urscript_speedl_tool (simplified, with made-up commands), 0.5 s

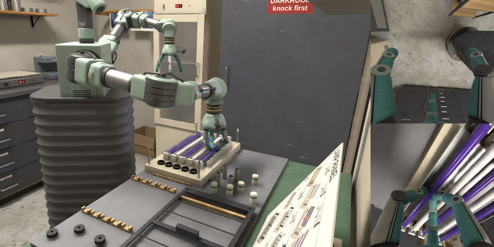R 121 442 1062, 3 100 0, -91 3 42, 8, tips 0 -18 145, 2 7 145, -8 6 142. L -88 218 1678, 0 100 0, 10 0 -99, 142, tips 0 82 147, 71 -41 147, -71 -41 147. Base. Camera 1359, 1 30 95, 100 -2 0

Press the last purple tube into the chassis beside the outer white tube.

right: speedl(in_tool([0.002, 0.002, 0.019, 0.00, 0.00, 0.00]), a=5)
right: rq_move(209)
right: set_thumb([0.000, 0.000, 0.000])
right: set_index([0.000, 0.000, 0.000])
right: set_middle([0.000, 0.000, 0.000])
left: speedl(in_tool([-0.002, -0.001, 0.000, 0.00, 0.00, 0.00]), a=5)
left: rq_move(0)
left: set_thumb([0.000, 0.000, 0.000])
left: set_index([0.000, 0.000, 0.000])
left: set_middle([0.000, 0.000, 0.000])
set_base([0.000, 0.000, 0.000])
